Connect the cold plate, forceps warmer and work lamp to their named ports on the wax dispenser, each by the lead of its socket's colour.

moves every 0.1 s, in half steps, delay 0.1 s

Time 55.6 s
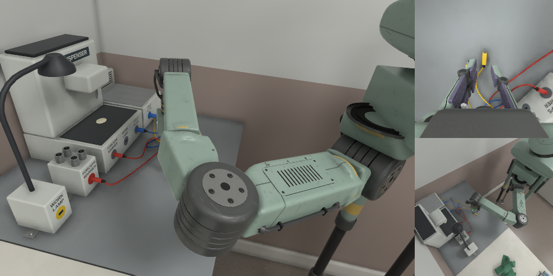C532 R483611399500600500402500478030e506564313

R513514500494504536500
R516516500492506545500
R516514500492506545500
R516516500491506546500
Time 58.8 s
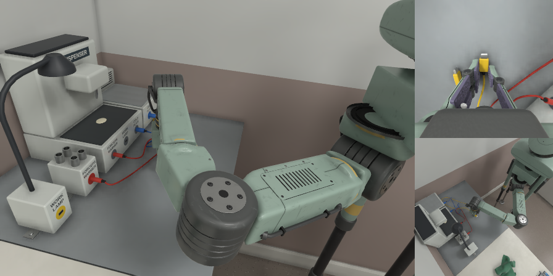C532 R480620398500600500401500484017e506567311

R498504499500500500500
hold
hold
hold
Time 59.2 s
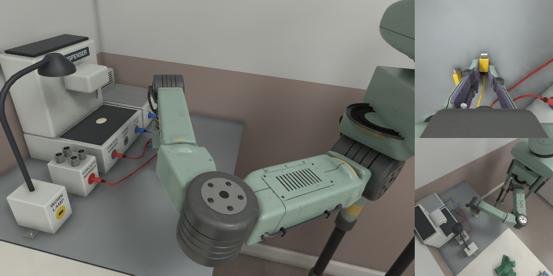C532 R480620398500600501401500484017e506567311

R493484505504500511500
R488466511509502520500
R485458519513510534500
R482468522517518542500
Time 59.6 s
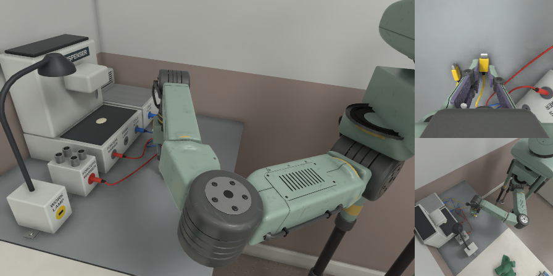C532 R479615399491599505402492485017e507565310

R480474525514530550500
R480474525510542554500
R479474529499556558500
R478476531487566557500
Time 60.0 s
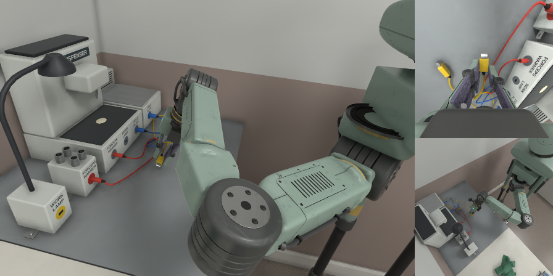C532 R475610404459589518410458506017e511564305

R479478532471574546500
R479480529458576536500
R479482529450578529500
R480488528448578522500
